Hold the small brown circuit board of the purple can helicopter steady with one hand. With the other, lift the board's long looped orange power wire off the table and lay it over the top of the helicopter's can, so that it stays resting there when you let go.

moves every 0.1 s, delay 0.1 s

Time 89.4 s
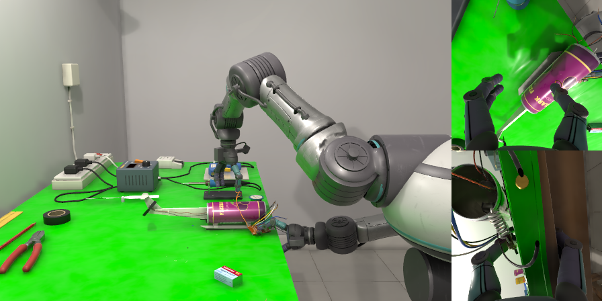C512 R521594465406517530514598490035t500477596i508523597m492525597e615572447 L504572492500600500545500411058t500535596i508466597m492466597e516508443

L514500506500548500500
Rm500492499 L514499503500548500500
L513499500500549500500e494503497
L513500498500549500500t500499500e493502496
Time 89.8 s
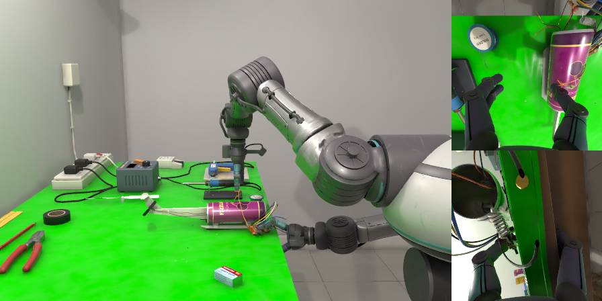C512 R521594465406517530514598490035t500477596i508523597m492525597e615572447 L510572495500600500473500404059t500536596i508466597m492466597e514509443

L511500496500548500500e493501495
L510500494500548500500
L508500491501549500500
L506499490501549500500
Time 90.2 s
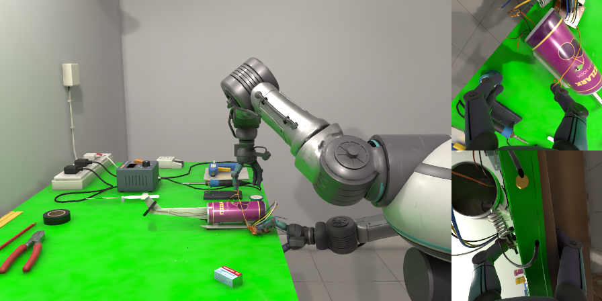C512 R521594465406516530514598490035t500477596i508523597m492524597e615572447 L515572493500600500415500448058t500535596i508466597m492466597e511509440

Rm500493499 L503499489500549500500
L501500490500545500500
L500500494500528500500t500499499
hold
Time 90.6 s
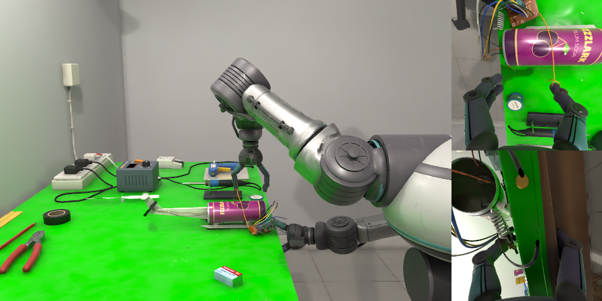C512 R521594465406516530514599490035t500478596i508523597m492524596e615572447 L516572488501600501401501514057t500534596i508466597m492466597e507510436

Lt500500499
Lt500501500
Lt500502500
hold
Rt500515496 Lt500502500
hold
Lt500502500
hold
